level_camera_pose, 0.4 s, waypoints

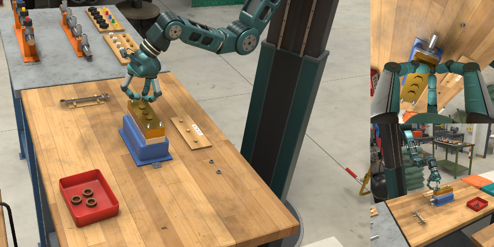R -69 686 1153, 0 100 0, 95 0 32, 16, tips 0 -16 136, 14 8 137, -14 8 137. Base. Camera 807, 5 55 83, 100 -9 0
R483672538500600500595500532016t500500500i500500500m500500500 B500500500

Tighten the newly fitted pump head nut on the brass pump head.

R483672538500600500595500531000t500506500i495497500m506497500 B500500501
